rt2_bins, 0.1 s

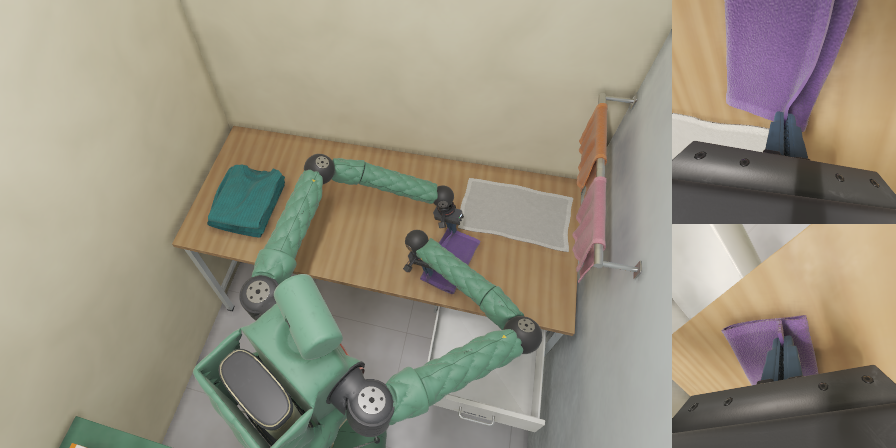R 674 17 866, 8 -30 -95, -25 92 -31, 3. L 896 76 867, 8 -30 -95, -24 92 -31, 4. Base. Camera -103 -501 2698, 31 44 -84, 72 -69 -10

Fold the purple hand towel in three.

0 128 128 126 128 128 128 255 128 128 126 128 128 128 242 128 128 128
